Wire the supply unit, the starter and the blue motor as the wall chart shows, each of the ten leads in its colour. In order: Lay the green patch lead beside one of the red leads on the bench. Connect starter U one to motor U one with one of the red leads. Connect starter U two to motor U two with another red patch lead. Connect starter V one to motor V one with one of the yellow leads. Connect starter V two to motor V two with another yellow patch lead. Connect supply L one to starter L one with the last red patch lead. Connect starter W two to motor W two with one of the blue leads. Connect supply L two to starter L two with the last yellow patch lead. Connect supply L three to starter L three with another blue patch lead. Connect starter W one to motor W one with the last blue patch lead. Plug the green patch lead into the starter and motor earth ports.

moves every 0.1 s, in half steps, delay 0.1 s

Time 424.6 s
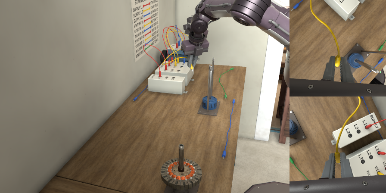C525 R557611617470594482425489566010e652548639 L549610557491594533595498532010e579533462

R498498505496506502500 L498500510504500503500
R494500514492512506500 L491500527509502505500
R487502529486522512500 L480502554518504505500
R479504539479530517500 L469506578526506507500
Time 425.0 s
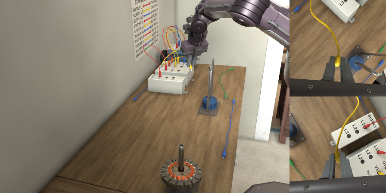C525 R556611617469593481428490568010e653549640 L548610558490593534595499532010e578533463

R473506549475538521500 L463510594529508510500
R467508552477540525500 L462510603533508513500
R467512552478540528500 L462512603535506512500
R468516549482540531500 L461516602536506509500
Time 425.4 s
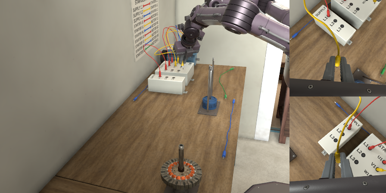C525 R550613629449583477451494587010e661558645 L540612580486583554597499526010e573541470

R468520549485540532500 L461522602536508509500
R466526548486538531500 L461530602534508510500
R465536546490536529500 L463540596531506509500
R466546539494532528500 L467546587529504508500
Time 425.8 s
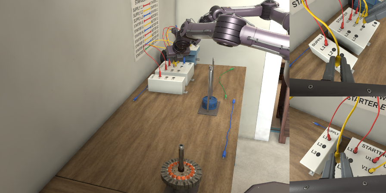C525 R542618640426566486480498598010e670567649 L531618602485566573598499520010e569555481

R473552527497524521500 L477552567522504505500
R479552517499516516500 L484552545515502504500
R487540506 L494540523510500502500
R495526498 L500526509
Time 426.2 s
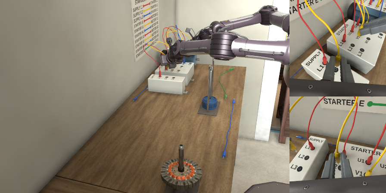C525 R536629648415553499499500600010e669574649 L525629618485553583598500518010e570571494

R500510496 L500510500
hold
hold
R501498497500502500500 L504498498
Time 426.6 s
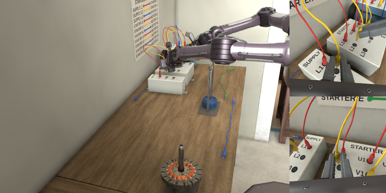C525 R535633648415552499499500600010e668576649 L525633620485552584598500518010e571575496

hold
hold
hold
hold
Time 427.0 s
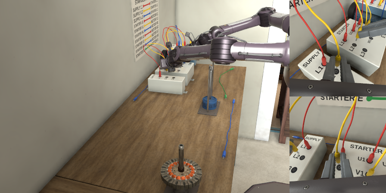C525 R535633648415552500500500600010e668576649 L525633620485552584598500518010e571575496

R501496497
Re488494499 L502496495
hold
R500496496
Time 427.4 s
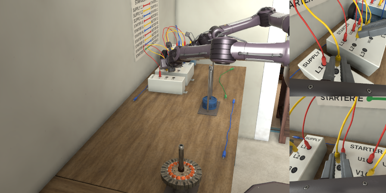C525 R535633648415552500500500600010e668575649 L525633620485552584598500518010e571574496

hold
hold
hold
R502504499 L501504497
R502510499 L501512497
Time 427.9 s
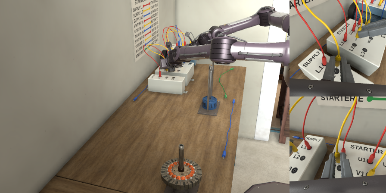C525 R535633648415552500500500600010e668575649 L525633620485552584598500518010e571574496

R502514499501500497500 L504516498
R502516499 L504518498
R504516498 L503518496
R504518498 L502518495
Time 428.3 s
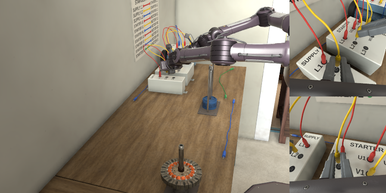C525 R535636648415553500500500600010e667575648 L525636620485552584598500518010e571577497

R501514497 L503516496
R501512497 L503514496
R504506498
R504504498 L503506496
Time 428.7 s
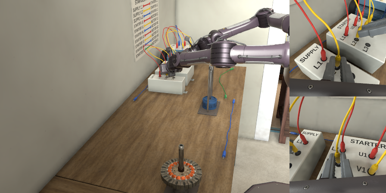C525 R535640648415553500500500600010e666577648 L525640620485551584598500518010e572579497

hold
hold
hold
hold
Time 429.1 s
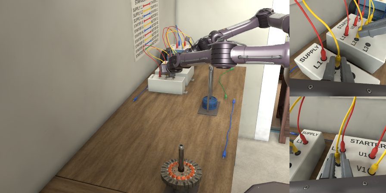C525 R535640648415552500500500600010e666577648 L525640620485551585598500518010e572579497

hold
R504514498 L503514496
R504524498 L503524496
R504538498 L503532496
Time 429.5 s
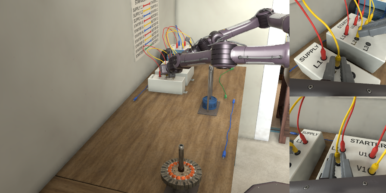C525 R535641648415552500500500600010e666577648 L525641620485551585598500518010e572580498

R505542496 L504534494
R505544496 L505536496
R505538497 L503534496
L505530496
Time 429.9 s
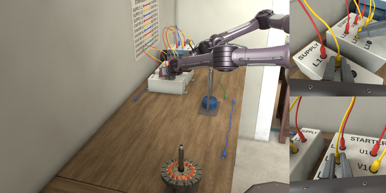C525 R535643648413549501501499600010e665579648 L525643620484549586598501518010e572583499

R505534497 L505528496
R505526497 L503522496
R505516497 L503514496492502497500
R504506498 L503506496
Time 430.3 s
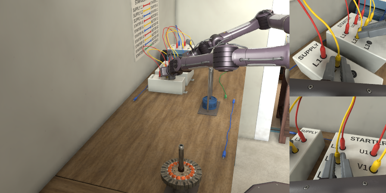C525 R535643648413550501500500600010e665579648 L525643620484549586598500518010e573583499

R504498498 L503500496
R504496498 L502498495
hold
hold
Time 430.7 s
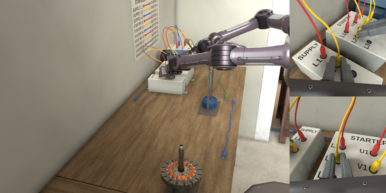C525 R535643648415553500500500600010e665578648 L525643620485551585599500517010e572581498

R503496496502500499510 L502498495500500500510
R503498496500500500509 L502500495500500500509
R504498498500500500500
L503502496
hold
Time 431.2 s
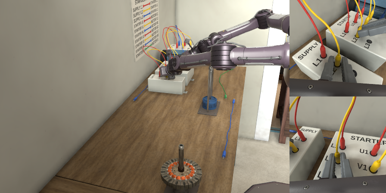C525 R535643648415553500500500600010e665578648 L525643620485551585599500517020e572581498

R505496496 L505494496
R511486495 L505484487
R524474490501496497500 L506474472498500501500
R546460475501486493500 L513462445495502498500e479456452
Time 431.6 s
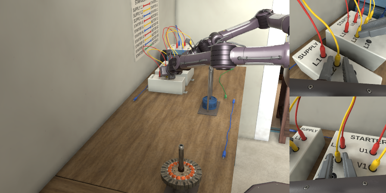C525 R536643648415553500500500600019e667578648 L525643620485552584599500517019e571580497

R567450456501474488500e550474507 L521452421492506497500e480438432
R579450439504462485500 L524452404486510498500e485436423
R583456424506452479500 L527460396483512497500e493438426
R581466416508446476500 L528468393480514496500e501440428
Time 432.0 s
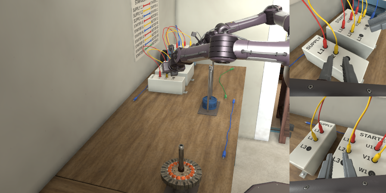C525 R549633640421559486482499598019e678573649 L529633604489557581599500513019e567567481

R578472413511446477500 L530476392476514496500
R574478415515448475500 L532482388471514496500
R571484418517452472500 L535490380469514495500
R562492423522460472500 L536494378465514497500
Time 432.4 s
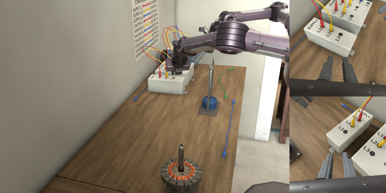C525 R566627622442574465446498584019e682569649 L535628581497570571600499504019e568554465

R556498428524466472500 L534500379463514498500
R552502434527470473500 L534504379462512501500
R551506440528474475500e436458487 L536506378461512501500e523466473
R545508442530478474500 L536508378459510502500e518478473
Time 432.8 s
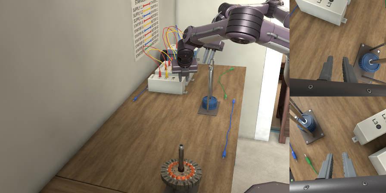C525 R578626607468589467425498566019e673563648 L542627555504586550600499495019e574543454

R542510446531480476500e424450473 L537510380459510502500e514484478
R541512447531482478500e424438464 L537512380459510502500e511492481
R540514449532486480500e420428450 L537512380458510505500e511490486
R538516450532488480500e416424434 L537514380456512506500e509488491
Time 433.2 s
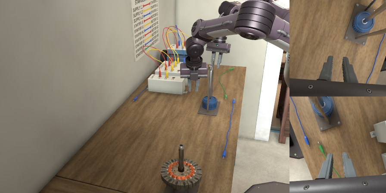C525 R588628595489598486416498553019e659552643 L549630529504597523599498488019e578539447

R537516453532488480500e414426420 L538516381457510508500e512484497
R535520454533488481500e415432404 L539520383457510508500
R535522454533488481500e415442390 L537520384457510508500
R535526454534488483500e416460383 L535524385460510509500
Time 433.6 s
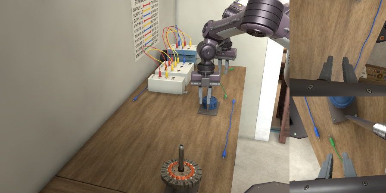C525 R595633585504599511411499545019e641536626 L557633504499600492598499481019e581536444

R533532455534488483500e421476374 L536530387461510510500
R533540455532490484500e426494367 L536538391461510510500
R531546458530490488500e437508366 L534544401462508510500e490494538
R524554468524492490500e447528388 L528550422470506508500e483500548
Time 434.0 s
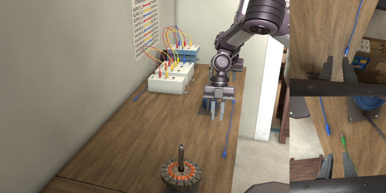C525 R602640575514592537407500537019e624529599 L565640479490593464596500474019e582535444

R519556480517494494500 L520552446479506508500e474522537
R513544489509496496500 L513542471e475532521
R507530496 L508528489496500500500e481526511
R504514498 L504514498498500501500e489516505
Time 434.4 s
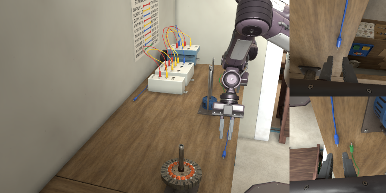C525 R606651569518585550406500533019e615536581 L569651466484585450595500470019e577538452

hold
hold
hold
R503500501
